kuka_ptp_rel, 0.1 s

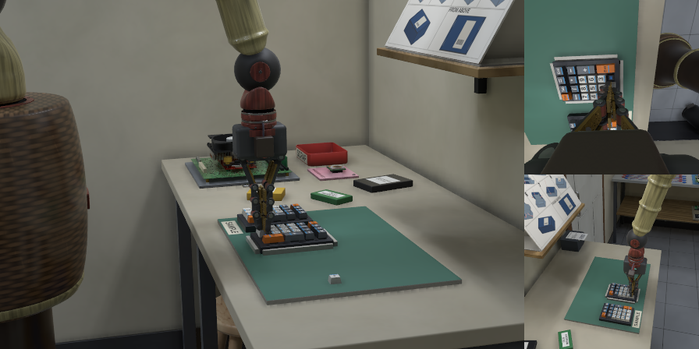R joints 7 30 40 96 0 15 85, 507 -59 52, 0 0 -100, -100 5 0, 0. Torso joints 374. Base. Camera 131 -1502 483, 25 94 -23, 96 -26 -3

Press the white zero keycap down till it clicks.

PTP_REL {A1 -0.01, A2 -0.69, A3 -0.22, A4 0.44, A5 -0.12, A6 0.62, A7 0.12}
GRIP(18.0)
